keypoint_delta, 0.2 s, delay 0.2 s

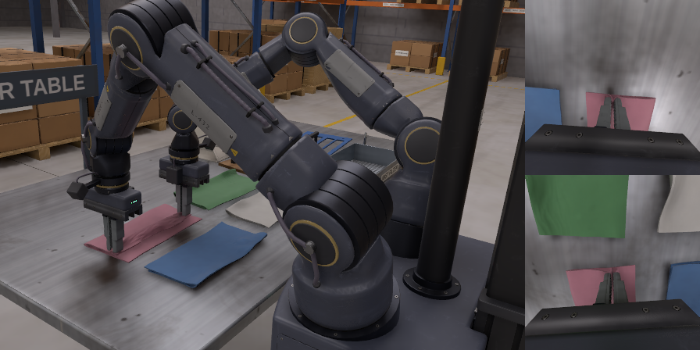R -162 468 1071, -1 100 0, 87 1 -50, 4. L -271 468 883, 0 100 0, -87 0 50, 5. Base. Camera 491, 2 33 94, 100 -5 0

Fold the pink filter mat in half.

R500502500505500498497500502 L500501500496501501503501496 B500500500
